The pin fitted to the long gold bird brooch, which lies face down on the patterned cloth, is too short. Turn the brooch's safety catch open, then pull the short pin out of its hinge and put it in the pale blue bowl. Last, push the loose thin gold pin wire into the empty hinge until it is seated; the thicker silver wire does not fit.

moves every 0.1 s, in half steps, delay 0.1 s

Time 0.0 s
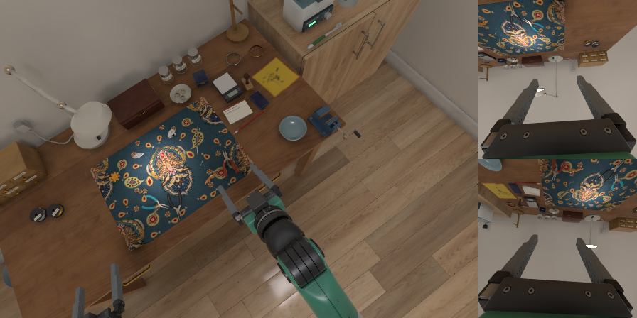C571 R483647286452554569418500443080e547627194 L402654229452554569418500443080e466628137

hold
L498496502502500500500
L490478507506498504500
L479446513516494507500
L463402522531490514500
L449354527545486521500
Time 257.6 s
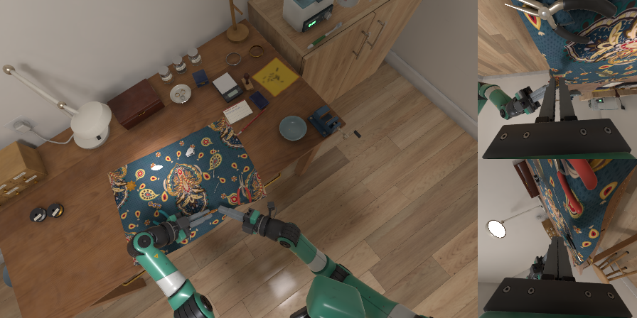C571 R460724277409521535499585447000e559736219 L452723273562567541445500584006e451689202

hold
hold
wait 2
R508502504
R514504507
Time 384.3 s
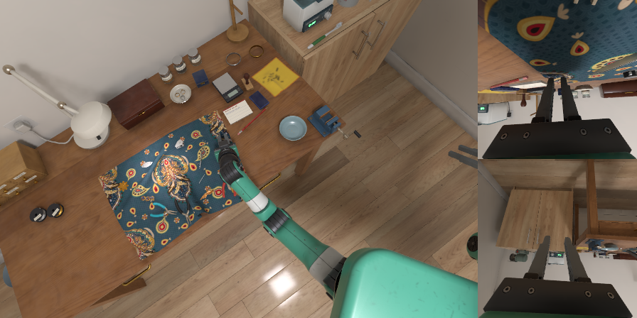C571 R656711321462564567413500451029e666716244 L460732350477561576404500471013e511722264

hold
L493500514
L488500529
L484502535
L486506531
L489508519
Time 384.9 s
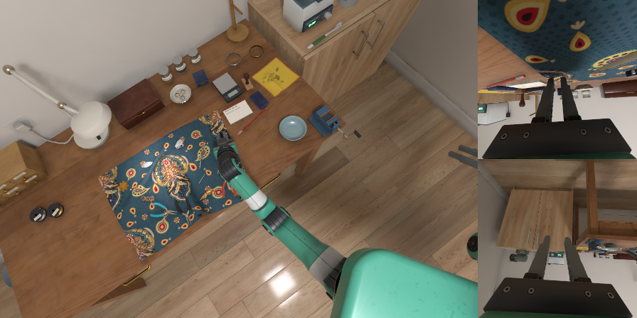C571 R656711321462564567413500451029e666716244 L459732353477561576404500471013e510720266

L494510508
L498508504
L500508502
L500508500
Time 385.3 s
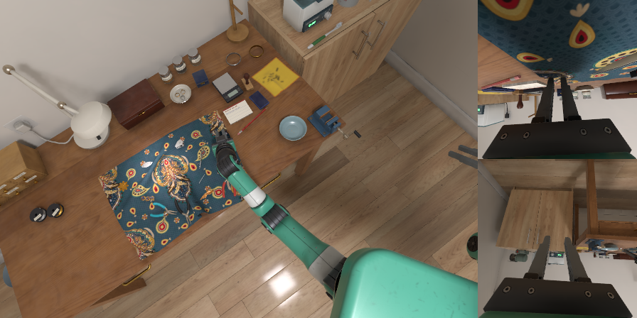C571 R656711321462564567413500451029e666716244 L457733355477561576404500471013e509719267

hold
hold
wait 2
L494506508500500500500
L489506517
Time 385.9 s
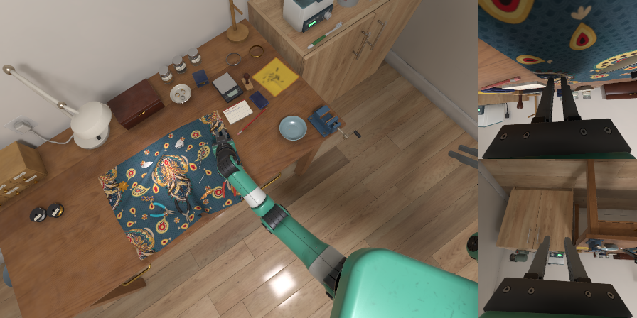C571 R656711321462564567413500451029e666716244 L457733355477560576404500471013e509719267

L485506525
L482506529
L482506531
L480506533
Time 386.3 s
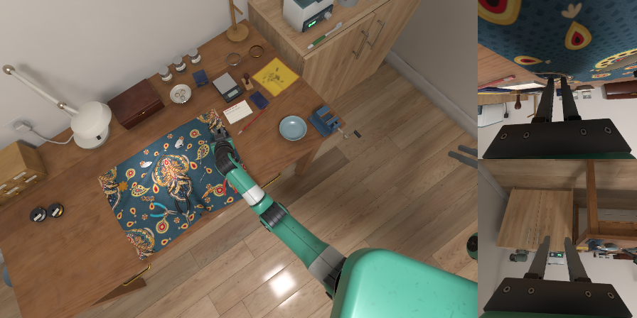C571 R656711321462564567413500451029e666716244 L455733358477560577404500471013e508716269

L482506531
L484506527
L489506519
L493506512
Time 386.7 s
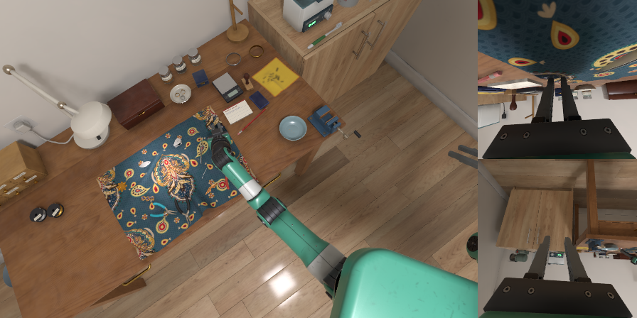C571 R656711321462564567413500451029e666716244 L452733363477560577404500471013e506711272

hold
L498506504
hold
hold
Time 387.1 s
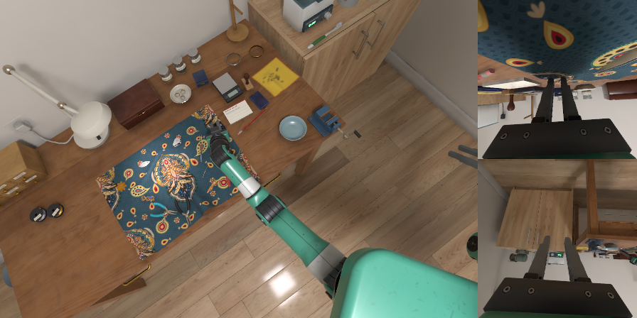C571 R656711321462564567413500451029e666716244 L451733365477560577404500471013e505709273

hold
L496506506
L493506514500498500500
L487506523
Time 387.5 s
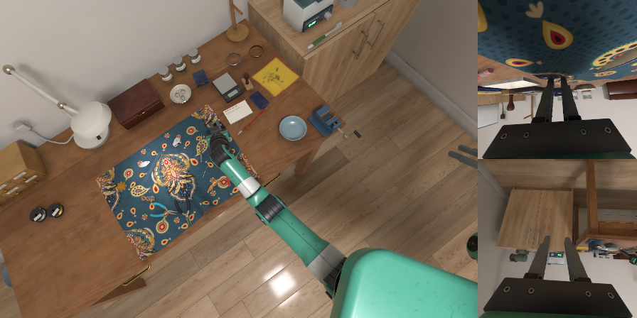C571 R656711321462564567413500451029e666716244 L451733365477560577404500471013e505708273

L486506529500496500500
L484506531500496500500
L484506531500496500500
L486506527
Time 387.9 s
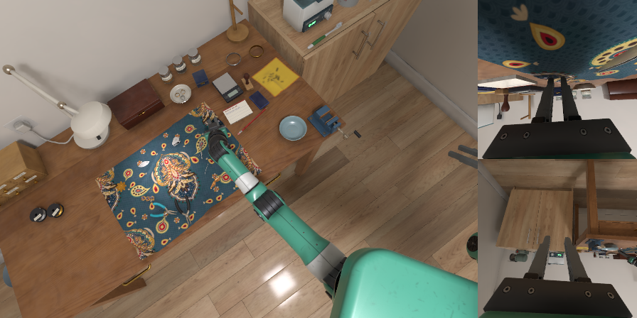C571 R656711321462564567413500451029e666716244 L449733369475559577405500469013e504703276

L489504523500498500500
L493504514500498500500
L497506510
L498506506500498500500
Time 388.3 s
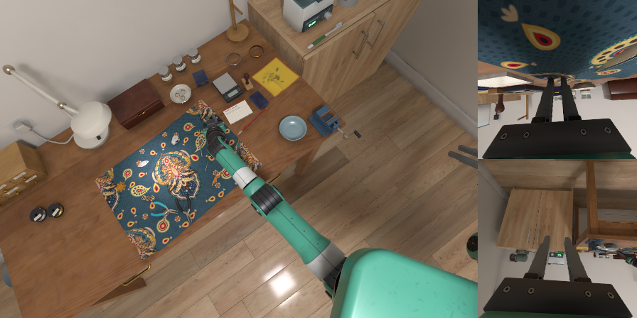C571 R656711321462564567413500451029e666716244 L447733373474559577405500468013e502695279

L500504502
L502494498
L506482492
L509466479498502498500
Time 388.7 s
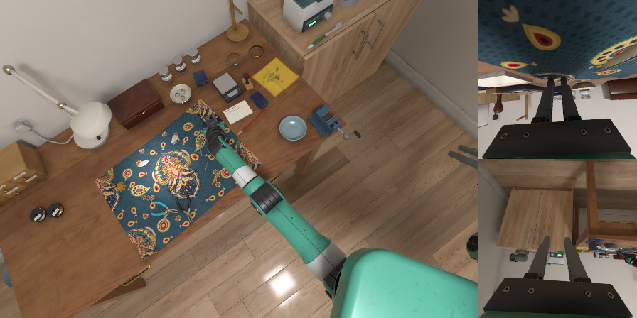C571 R656711321462564567413500451029e666716244 L447733373474559577405500468013e502693279

L512452467496504498500
L517444453494506498500
L521440445492508498500
L523444445492508498500
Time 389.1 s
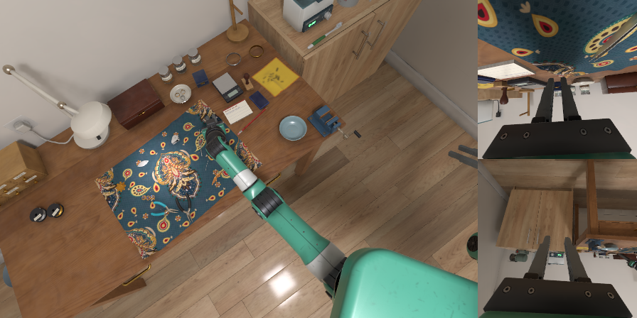C571 R656711321462564567413500451029e666716244 L449726368476560576405500470013e503699277

L521448451492508498500
L516462463494506498500
L510470473
L507480482498504498500
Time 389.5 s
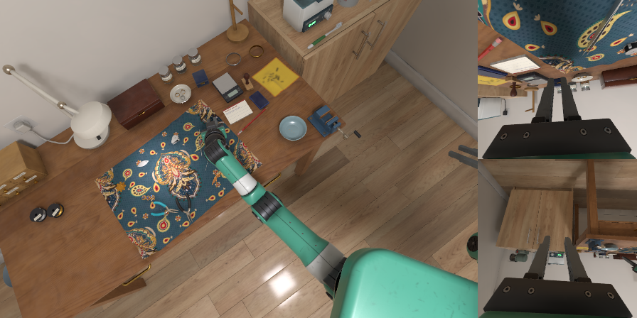C571 R656711321462564567413500451029e666716244 L451718361479563574404499473013e502703275

L505486488
L504492492
hold
hold
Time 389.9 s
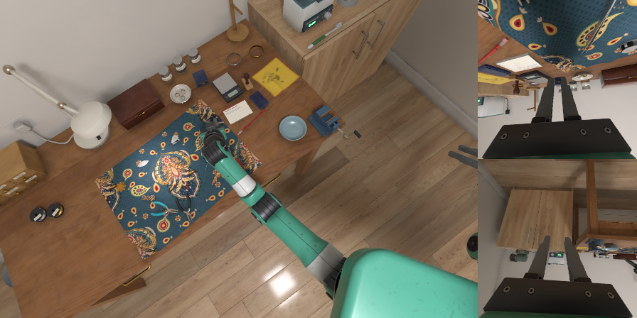C571 R656711321462564567413500451029e666716244 L452716359480564574403500474013e502703274

hold
hold
B498501500
B493505500
B486510500
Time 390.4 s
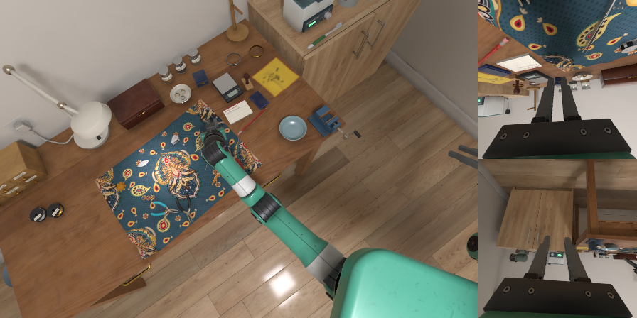C571 R656711321462564567413500451029e666716244 L452716359480564574403500475013e501703274

B478515500
B470520500
B464524500
B458528500
